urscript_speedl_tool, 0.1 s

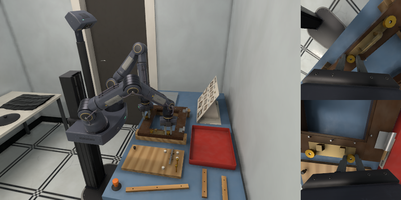R 80 817 1115, 0 100 0, 100 0 -1, 25. L -75 818 1334, 1 100 1, 91 -1 42, 31. Base. Camera 907, -2 45 89, 100 5 0

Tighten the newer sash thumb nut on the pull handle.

speedl(in_tool([0.000, 0.000, 0.000, -0.03, -0.01, -0.58]), a=5) # right
rq_move(163) # right
speedl(in_tool([0.000, 0.000, 0.000, 0.00, 0.00, 0.58]), a=5) # left
rq_move(215) # left
set_base([0.000, 0.000, 0.00])
